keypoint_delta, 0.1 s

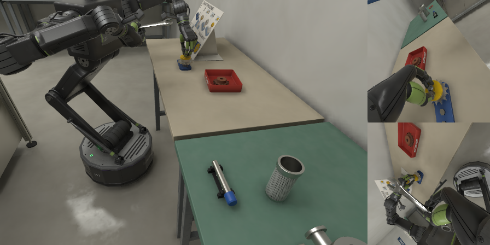R -167 221 892, 9 -15 99, 33 94 11, 1, tips 15 38 124, 24 55 126, 6 54 125, -10 43 55, -22 42 50. L 28 392 1104, -1 100 0, -51 -1 86, 13, tips 16 -32 124, 24 -61 125, 6 -60 124, -10 -42 57, -21 -42 51. Base. Camera 1325, 3 61 79, 100 -4 0

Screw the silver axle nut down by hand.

R500500500502504501499496500t501513495i498490496m500495497r500500500l500500500 L501498500512501489487500507t501487496i499505499m500504498r499499499l500500500 B500500500
